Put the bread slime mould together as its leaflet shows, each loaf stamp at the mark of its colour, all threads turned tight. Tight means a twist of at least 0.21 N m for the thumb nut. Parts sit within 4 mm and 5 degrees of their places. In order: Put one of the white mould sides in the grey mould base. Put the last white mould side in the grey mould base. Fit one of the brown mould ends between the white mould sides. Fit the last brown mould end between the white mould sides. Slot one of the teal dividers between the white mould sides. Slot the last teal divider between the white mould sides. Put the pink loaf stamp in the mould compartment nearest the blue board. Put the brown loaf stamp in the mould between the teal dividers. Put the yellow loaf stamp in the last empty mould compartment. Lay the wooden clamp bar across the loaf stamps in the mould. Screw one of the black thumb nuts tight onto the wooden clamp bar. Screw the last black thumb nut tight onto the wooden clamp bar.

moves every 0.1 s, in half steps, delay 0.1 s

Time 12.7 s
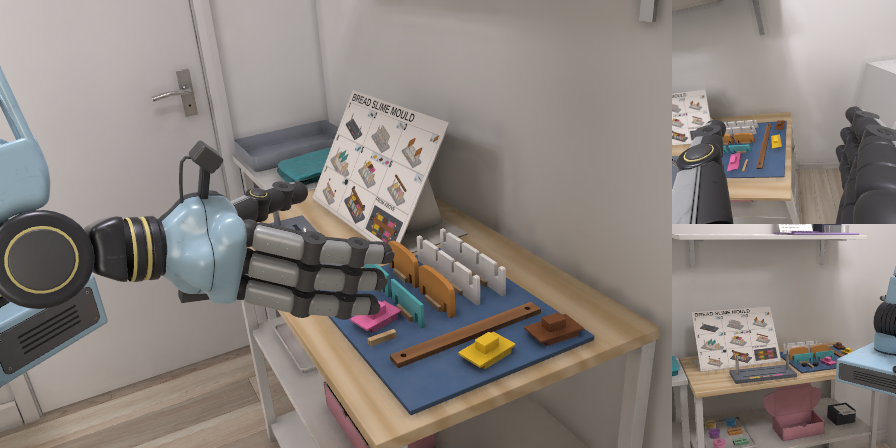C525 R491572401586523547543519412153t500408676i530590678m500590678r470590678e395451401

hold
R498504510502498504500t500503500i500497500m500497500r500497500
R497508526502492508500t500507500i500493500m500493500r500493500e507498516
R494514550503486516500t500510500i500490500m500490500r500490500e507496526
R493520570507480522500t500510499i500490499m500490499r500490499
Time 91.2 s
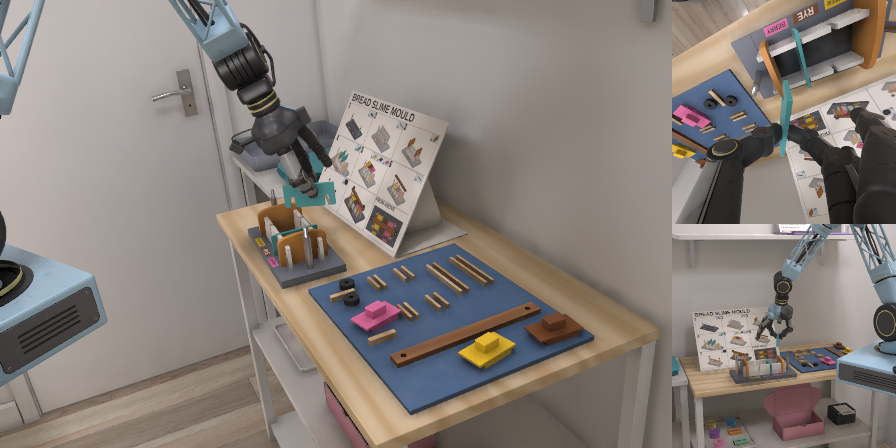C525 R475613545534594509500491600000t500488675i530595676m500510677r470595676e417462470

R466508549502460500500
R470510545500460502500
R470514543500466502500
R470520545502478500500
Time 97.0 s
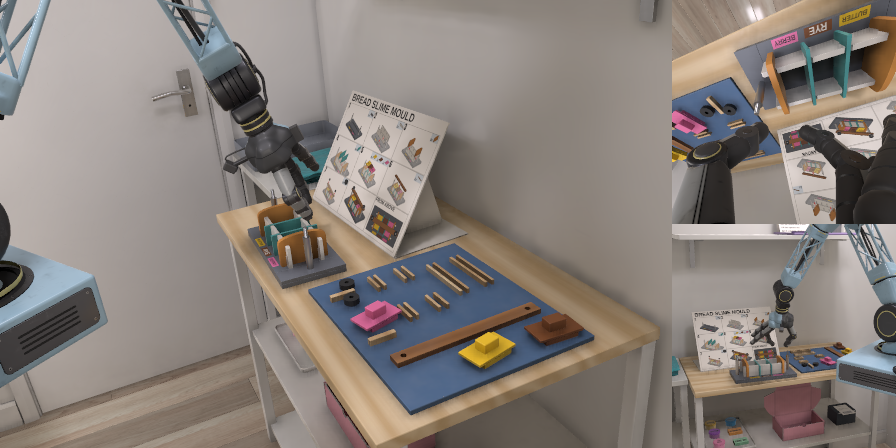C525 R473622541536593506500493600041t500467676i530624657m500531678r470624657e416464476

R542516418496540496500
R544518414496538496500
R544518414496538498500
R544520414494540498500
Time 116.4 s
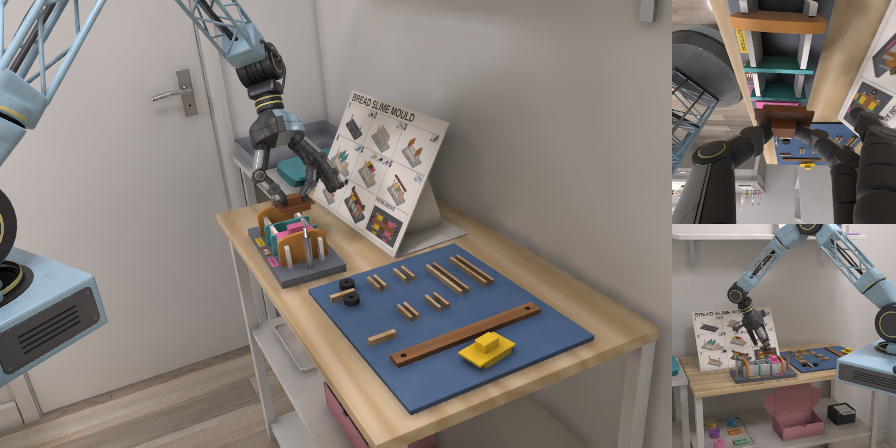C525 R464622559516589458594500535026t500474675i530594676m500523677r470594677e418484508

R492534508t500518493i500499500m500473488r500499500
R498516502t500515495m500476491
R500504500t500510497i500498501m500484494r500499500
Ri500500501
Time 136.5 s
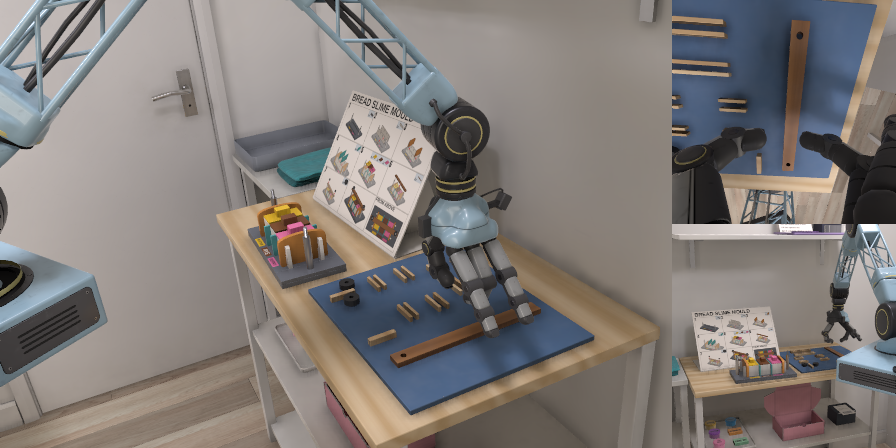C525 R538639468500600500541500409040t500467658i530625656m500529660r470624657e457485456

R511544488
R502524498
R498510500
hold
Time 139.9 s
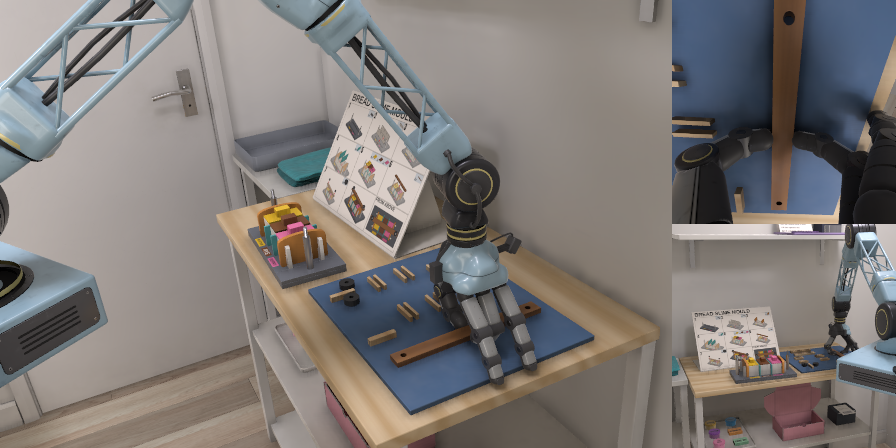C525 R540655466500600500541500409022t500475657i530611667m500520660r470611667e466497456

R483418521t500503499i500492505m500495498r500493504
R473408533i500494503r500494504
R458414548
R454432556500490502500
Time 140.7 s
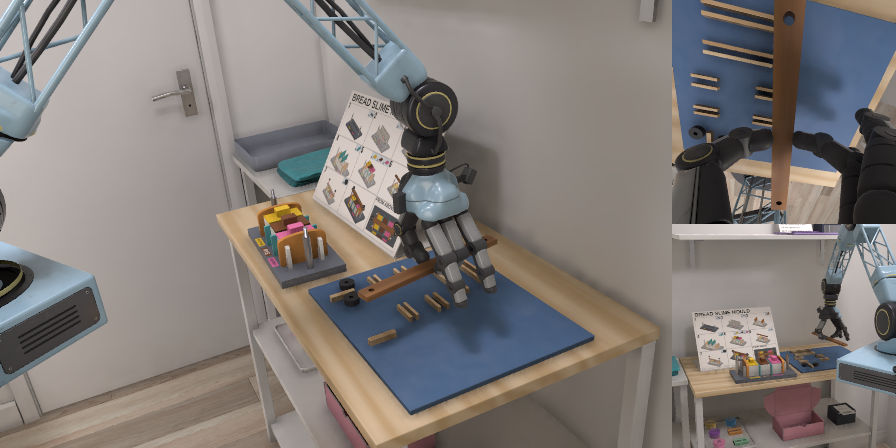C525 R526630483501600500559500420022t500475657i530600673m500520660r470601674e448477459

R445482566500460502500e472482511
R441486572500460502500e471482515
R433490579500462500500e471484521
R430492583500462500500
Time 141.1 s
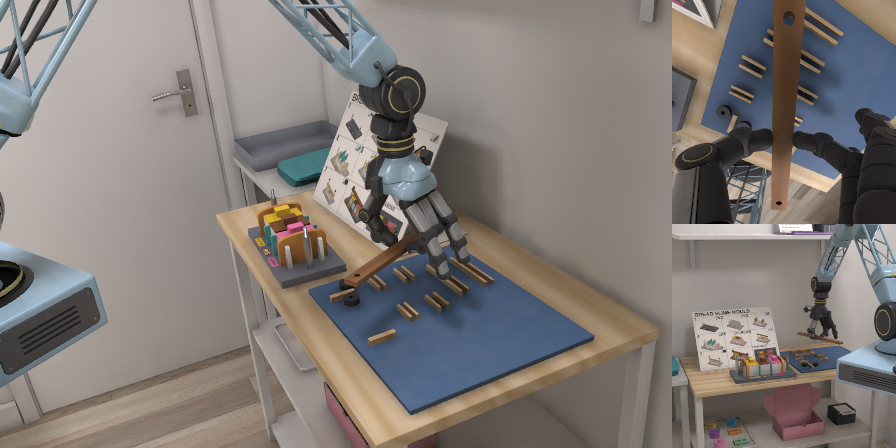C525 R515627495500600500577500437022t500475657i530600673m500520660r470601674e443475461

R428494585500460502500
R430494585500460502500
R428494585500462502500
R428494585500462500500
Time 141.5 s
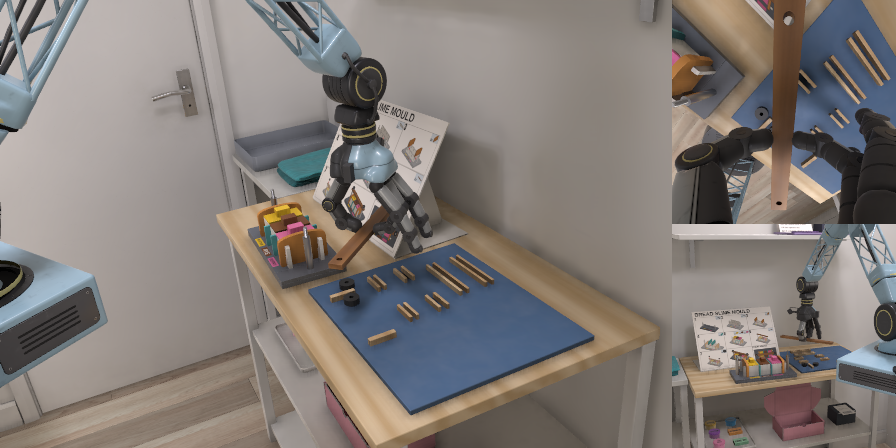C525 R501626513500600499592500461022t500475657i530600673m500520660r470601674e437472467

R428494587502462500500
R428494583502460502500
R430496581500460502500e485500523
R435496577500462500500e489502524
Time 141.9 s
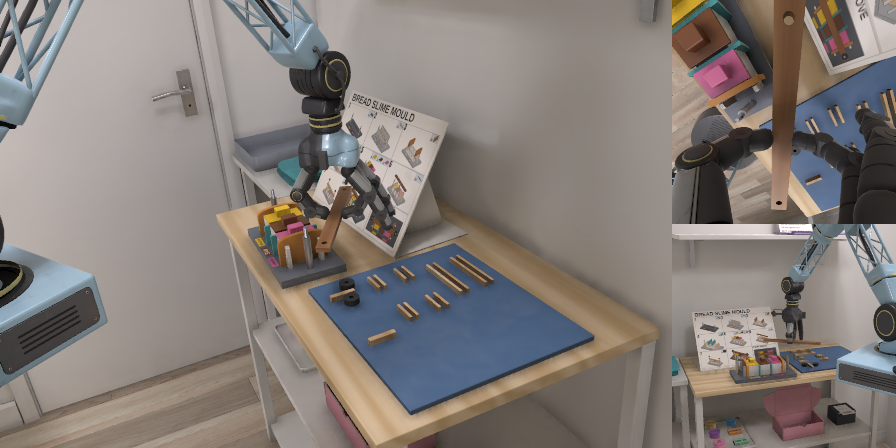C525 R486625530499600500599501487022t500475657i530600673m500520660r470601674e432471473

R441496572500462500500
R447496564500462502500
R454500556500460502500
R458502550502462500500
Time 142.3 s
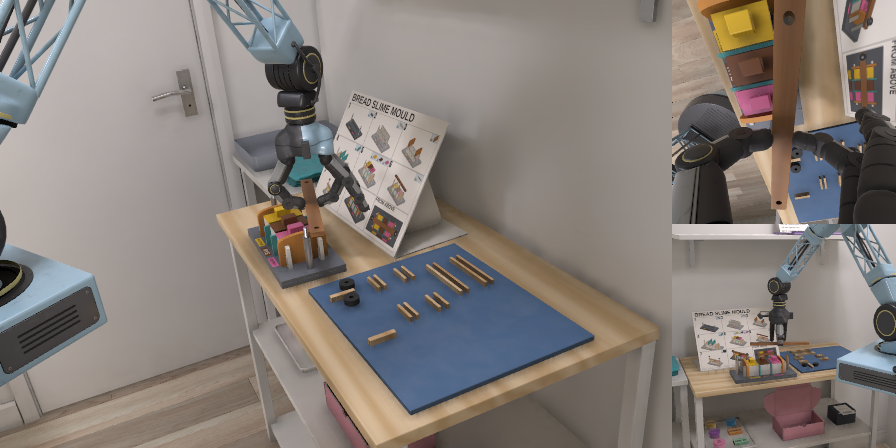C525 R475624544499600499599501515022t500475657i530600673m500520660r470601674e429471478

R462500544502468500500
R462502544500478500500
R458506550500488500500
R458512548
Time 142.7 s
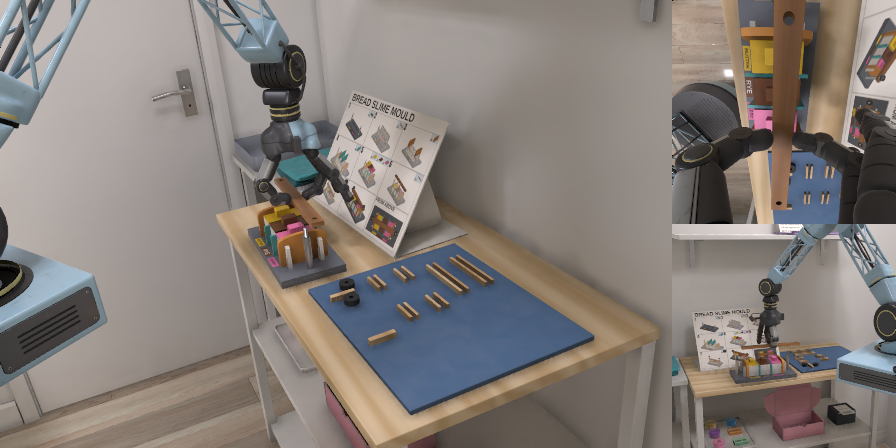C525 R467625554500600499594501535022t500475657i530600673m500520660r470601674e428473482

R466516539
R481516523
R494510510
hold
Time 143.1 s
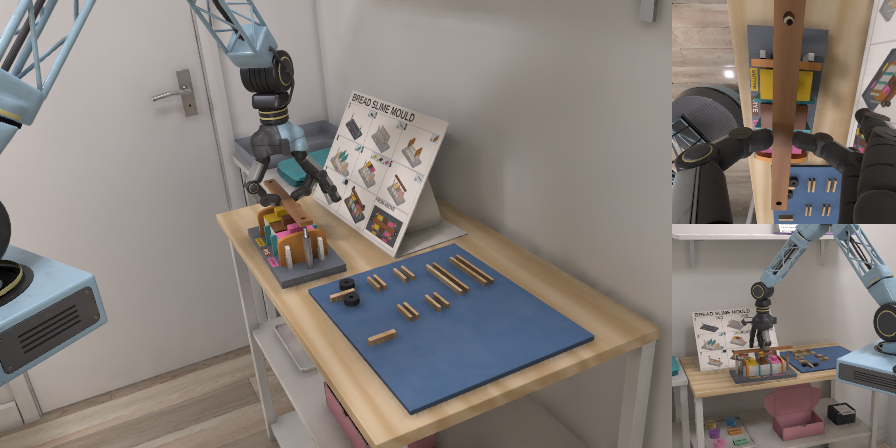C525 R461628561500600499593500536022t500475657i530600673m500520660r470601674e427475488

hold
hold
R502504502
R504510502
R502510502
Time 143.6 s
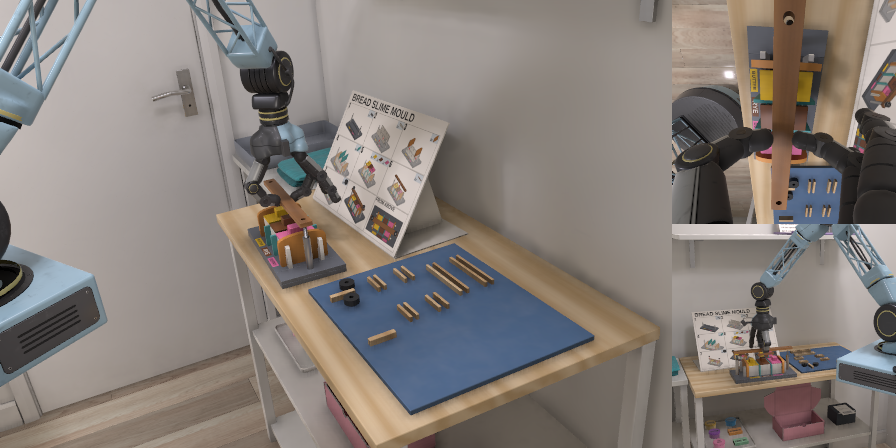C525 R461628561500600500593500536022t500475657i530600673m500520660r470601674e427475488

R500506500
hold
hold
hold
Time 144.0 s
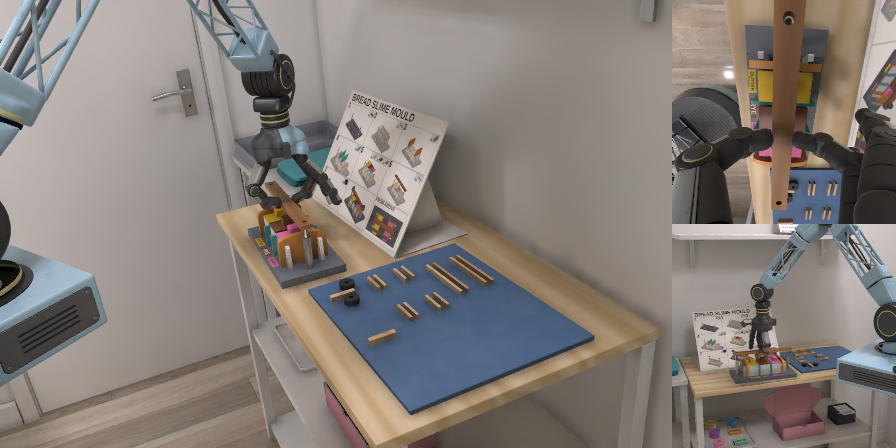C525 R461629561500600500593500536022t500475657i530600673m500520660r470601674e428476489

R500502502
R500506502
R500512502
R500516500
R500520500e514514505
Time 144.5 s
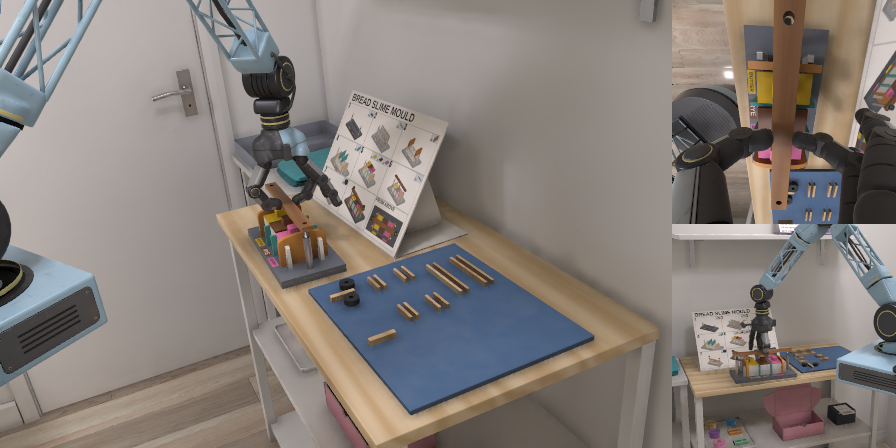C525 R461631562500600499593500536022t500475657i530600673m500520660r470601674e428477490

R500522500e516514505
R500520498e510512506
R498514500e504508506
Re502504504
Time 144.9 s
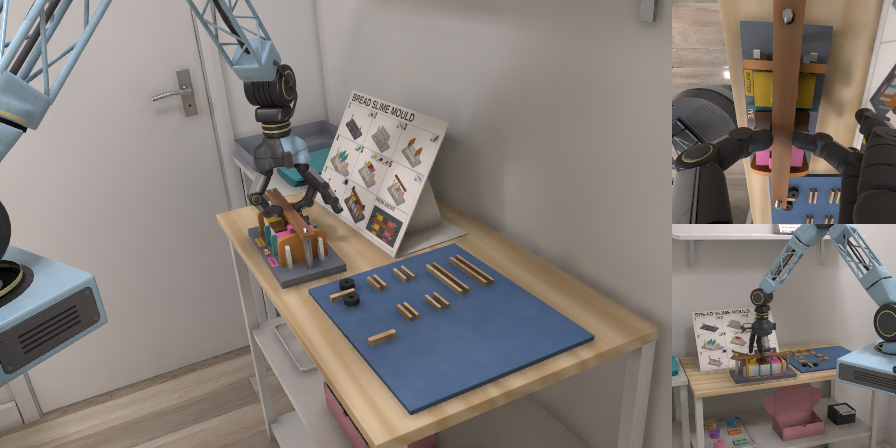C525 R461635561500600499593500535022t500475657i530600673m500520660r470601674e430479491

R500502500
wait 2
R500500500t500502500m500496499
Rt500501500m500499500
R500498500t500499500m500501500
hold
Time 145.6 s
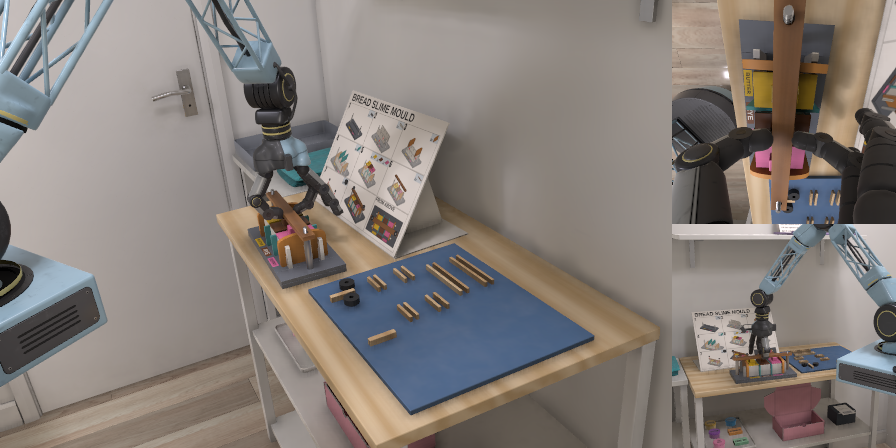C525 R461636561500600500593500536022t500475657i530600673m500520660r470601674e430480491

Rt500499500
Rt500499500m500501500
R500498500t500496500m500503500
R500494500t500492501i500508496m500509500r500508495
R500478500t500493500i500516490r500516490
R500460500t500496500i500518488r500516489
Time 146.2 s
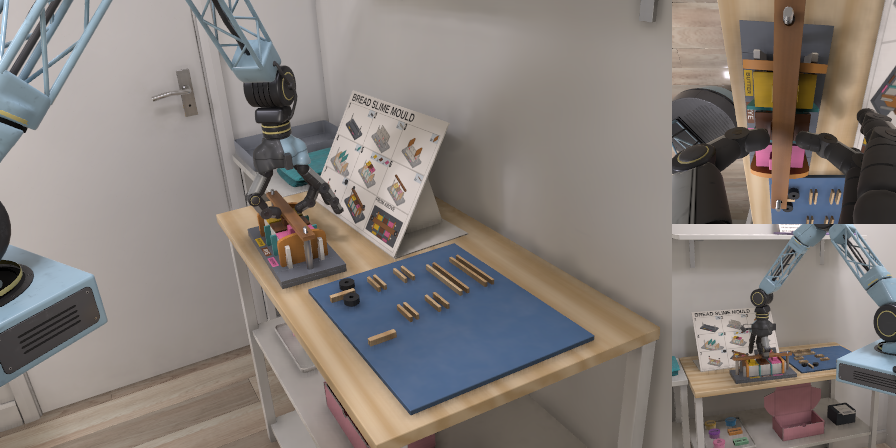C525 R461635562500600500593500535034t500469658i530605671m500526660r470604672e430479491

R500436500t500499500i500514490r500514489
R500422500i500509493r500510492
R500430498i500506495
R500450498r500504497
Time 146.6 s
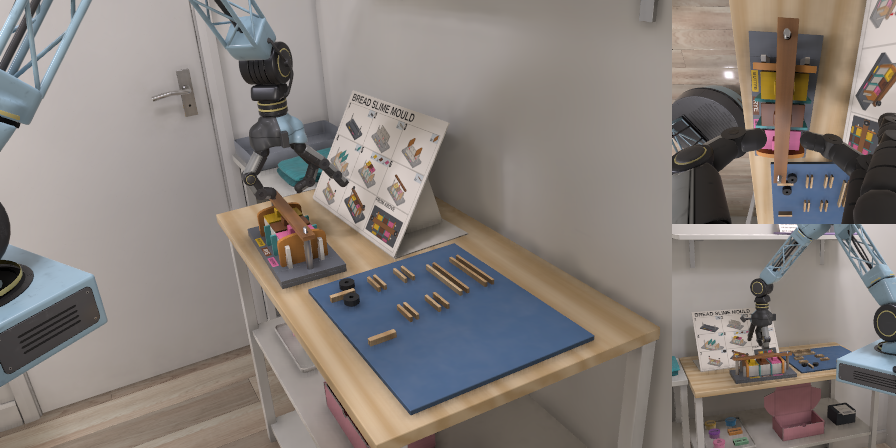C525 R461622562500600500593500536040t500467658i530621660m500530660r470622659e426474486

R502476500
R500490500
hold
hold
Rm500501501
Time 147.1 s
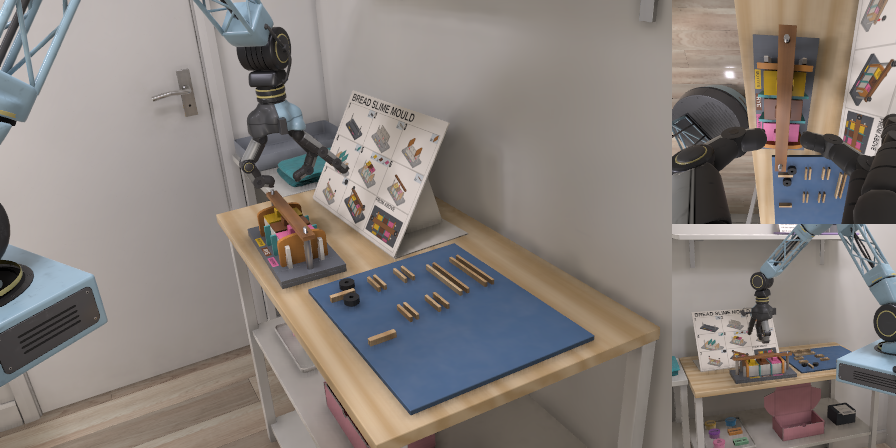C525 R461617561500600500593500535040t500467658i530624657m500530660r470625657e424471483

Rt500494508m500507507
Rt500478517m500526517
Rt500459520m500546518
Rt500451511m500549509
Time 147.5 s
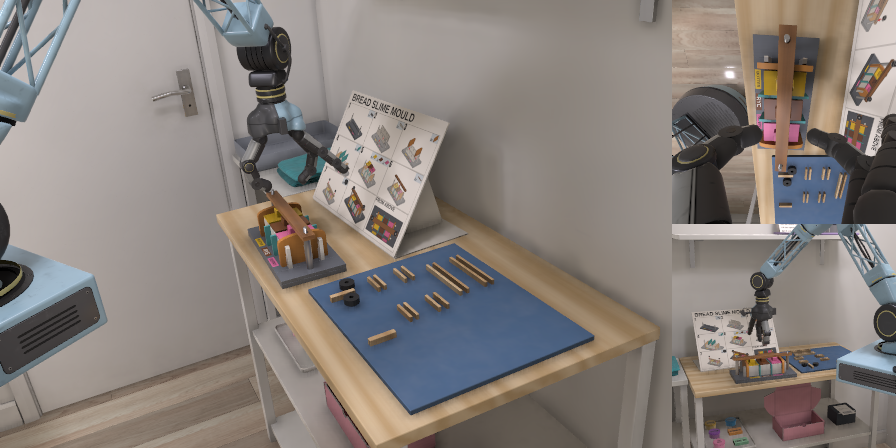C525 R461617561500600500593500535071t500454670i530624657m500548674r470625657e424471483

Rt500462502
Rt500479497m500515498
Rt500491497
hold
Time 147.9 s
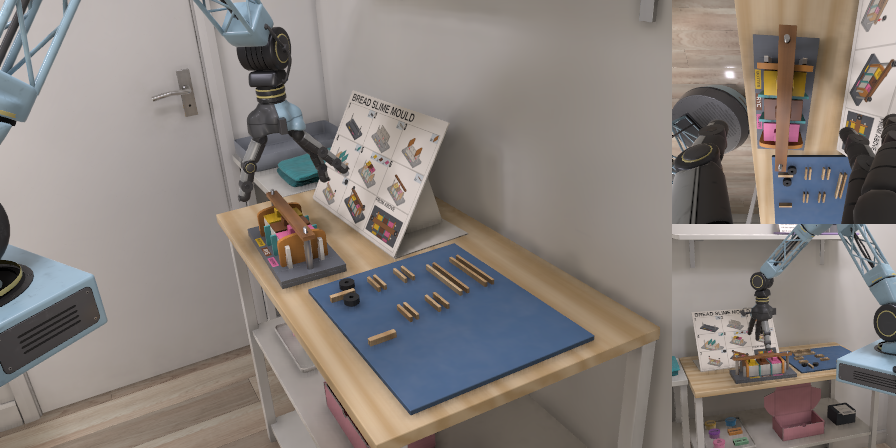C525 R461617561500600500593500536153t500410677i530624657m500590678r470625657e424471483

Rt500500499m500498500
R504502490500498502500t500504500m500494500
R511506480500496500500t500507500m500491500
R518508465500494500500t500509500m500490500
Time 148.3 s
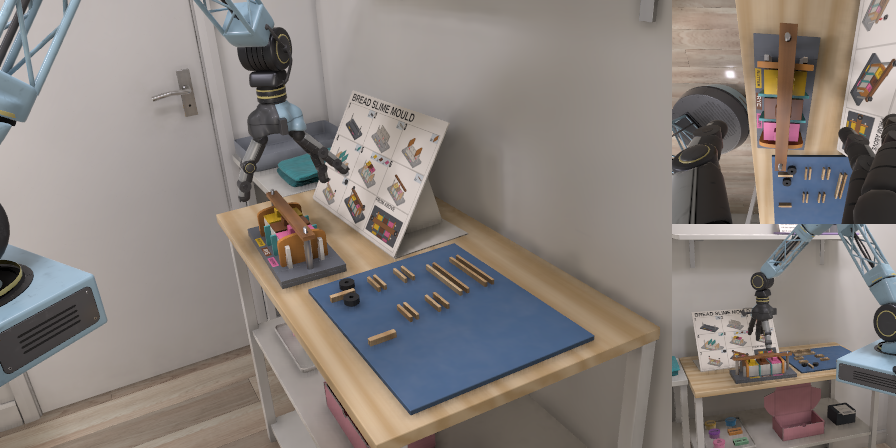C525 R462617560499600499593501536151t500411676i530624657m500586678r470625657e424471483

R522510455500492500500t500510500m500490500
R529512441500490500500t500509500m500490500
R535514435500488500500t500508500m500490500
R535516431500486500500t500506500m500489500
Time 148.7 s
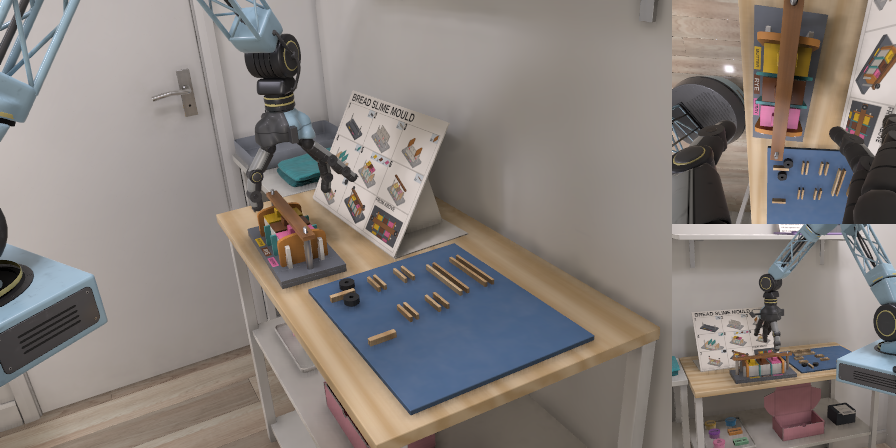C525 R467619550500600500591501542127t500423677i530624657m500573678r470625657e426470479

R535516431500486500500t500506499m500489500
R535516429500488500500t500507499m500489500
R533516429500488500500t500508500m500489500e522498461
R535516429500488500500t500508500m500489500e522500461
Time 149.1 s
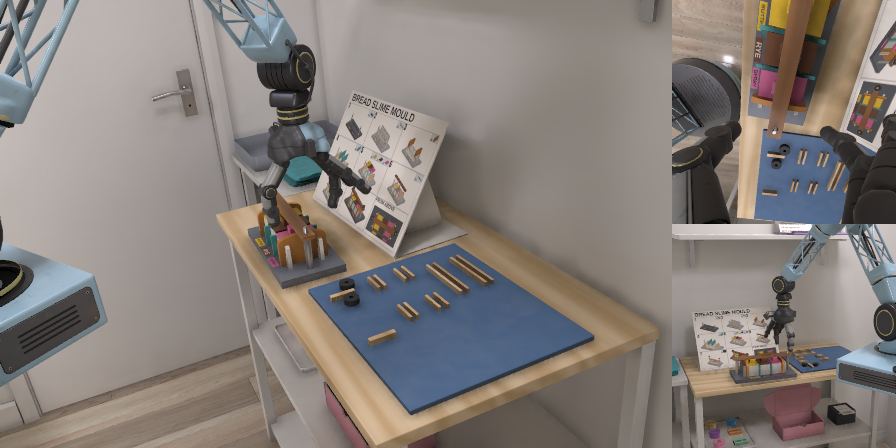C525 R474623536499600500586501551106t500430676i530624657m500559678r470625657e430469471

R535518431498486500500t500509500m500488500e522502463
R535518431498486498500t500509500m500488500e522502465
R533520433500486498500t500509500m500488500e522502465
R533522431500484500500t500509500m500489500
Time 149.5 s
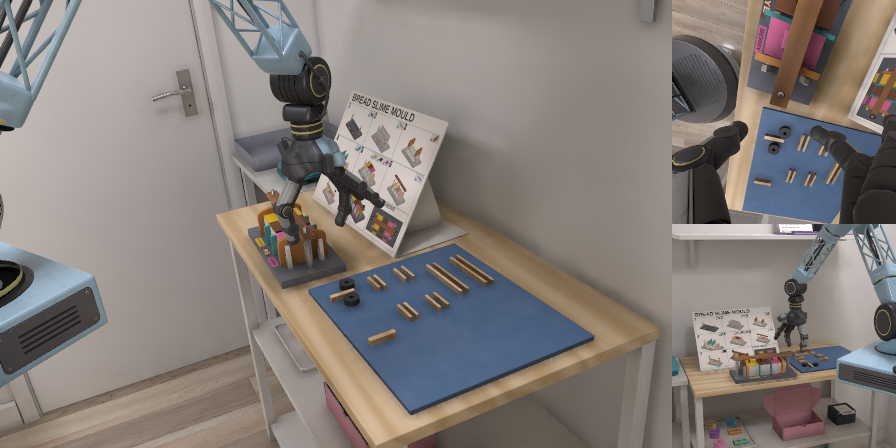C525 R481626522500600500581500559082t500440676i530624657m500545678r470625657e434469463

R533524433500484500500t500509500m500489500
R533526437500484500500t500509500m500495500
R529526441500484500500t500510500m500496500
R524530449t500511500
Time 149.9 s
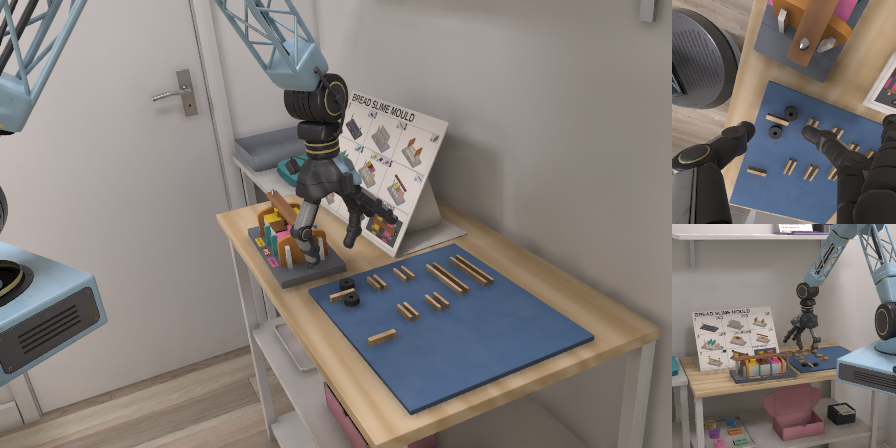C525 R487631509500600500573500568062t500450676i530624657m500535678r470625657e440470456

R522532457t500512500
R518536465t500503500m500498500
R515536473t500506498i500498502m500489497r500497502
R507534482t500502500i500501500m500499500r500500499
